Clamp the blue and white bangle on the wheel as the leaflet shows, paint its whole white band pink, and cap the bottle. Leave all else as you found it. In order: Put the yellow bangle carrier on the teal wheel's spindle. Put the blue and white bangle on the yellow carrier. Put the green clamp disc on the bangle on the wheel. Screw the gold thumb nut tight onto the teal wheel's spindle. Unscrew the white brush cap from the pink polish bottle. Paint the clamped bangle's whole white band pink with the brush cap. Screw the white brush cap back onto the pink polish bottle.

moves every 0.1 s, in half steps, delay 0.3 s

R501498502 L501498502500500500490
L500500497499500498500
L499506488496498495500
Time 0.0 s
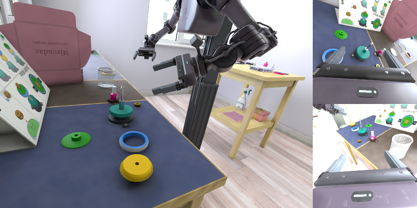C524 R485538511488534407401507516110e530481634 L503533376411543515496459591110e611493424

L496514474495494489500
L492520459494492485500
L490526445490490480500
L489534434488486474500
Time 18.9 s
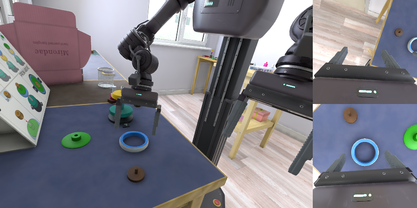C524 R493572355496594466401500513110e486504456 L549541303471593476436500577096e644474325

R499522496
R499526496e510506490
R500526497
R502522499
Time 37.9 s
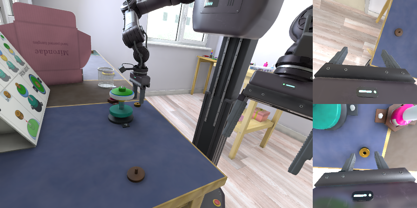C524 R488577426500600500442500582054e466475491 L549541303471593476436500577096e644474325

R502510503
R502504503
R501502502
hold
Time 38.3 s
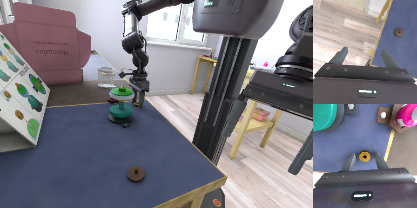C524 R488582426500600500442500582054e467478489 L549541303471593476436500577096e644474325

hold
R501498502500500500472
hold
hold
hold
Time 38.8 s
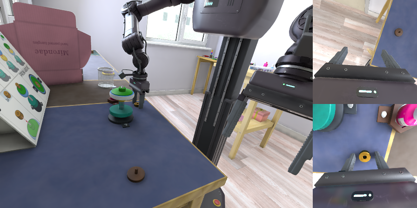C524 R488582426500600500442500582054e467478489 L549541303471593476436500577096e644474325

hold
hold
hold
R501500502500500500495
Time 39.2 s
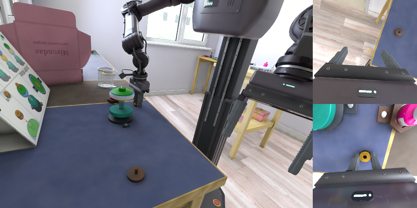C524 R488582426500600500442500582030e467478489 L549541303471593476436500577096e644474325

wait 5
R501500502498500501504 L495502511498502501514
L486504522496506505500
R500500503500500500500 L475510538494512509500
L463516551489516513500
L451520568489520518500
L444524580488524521500
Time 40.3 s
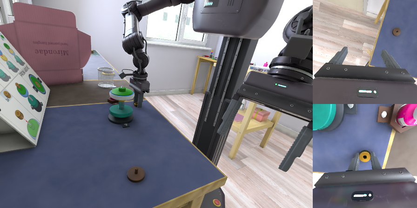C524 R488582426500600500442500582030e467478490 L547542306468591475439500579101e644475326

L442524584488526521500
L442524584489526523500
L442524584489526523500
L444524586490526524500
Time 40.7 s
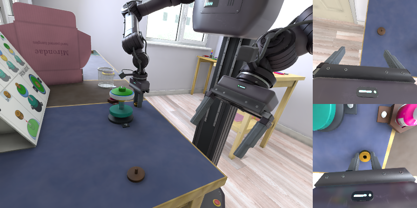C524 R488582426500600500442500582030e467478489 L535547321452584475452500588110e646480330

L445524587493526525500
L446524589493526525500e483556545
R503494500 L446526589493526525500e480556547
R503488500 L449526589496526525500
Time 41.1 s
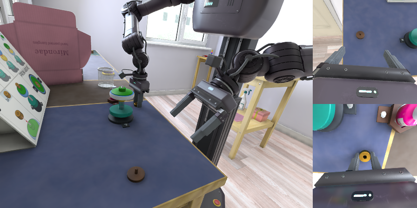C524 R488582426500600500442500582030e467478489 L523553340434573480471499596110e646489337

R500472500 L450524591497524527500
R499458498e490480500 L453524591499524526500
R497440492 L452524590499526526500
R491428481 L449526586500526524500
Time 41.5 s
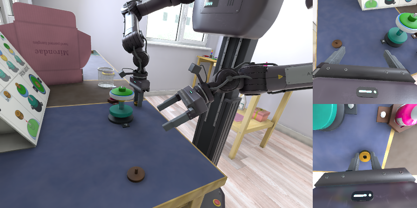C524 R488580426500600500442500582030e467477489 L510559359419559492490500599110e641500346

R487422465 L447526580502524523500
R482420451e475458452 L445524570503522520500
R479422441e470440435 L444522553503518515500e433524507
R477428435e474432430 L447520536503514510500e433518497
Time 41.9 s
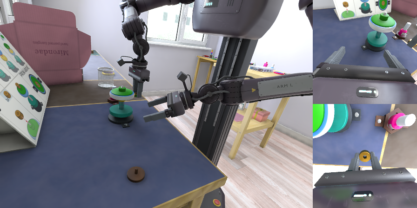C524 R486566423500600499442500582030e465472489 L499565379410542508509500600110e633510354

R477436430e480430425 L455518523502508506500e439512495
R474442427500498500500e487430425 L459514515e445508496
R478460432e495438429 L461512511e448508503
R480478443e501462437 L460512509
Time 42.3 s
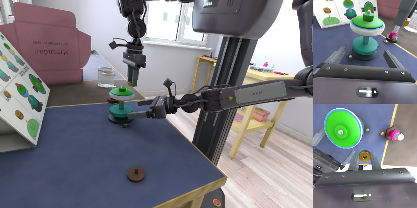C524 R481550409500600500442500582030e459461477 L486570390407532520521500598110e618515356

R485496459 L465512510e455504506
R491510474 L471508508e458500496
R496514488 L481506504
R500510497 L490504503
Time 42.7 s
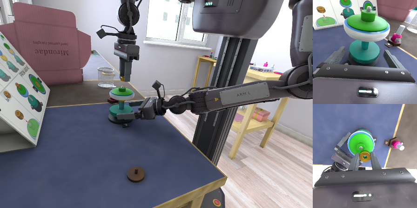C524 R476543395500600500442500581030e458448462 L477573392407531521522500598110e607517357

hold
hold
hold
hold
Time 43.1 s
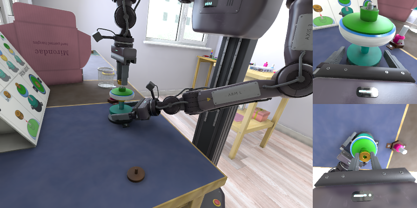C524 R475546393500600500442500581030e458449459 L472574393407532521522500598110e601518357

hold
hold
R504500499 L502498499
L503498498
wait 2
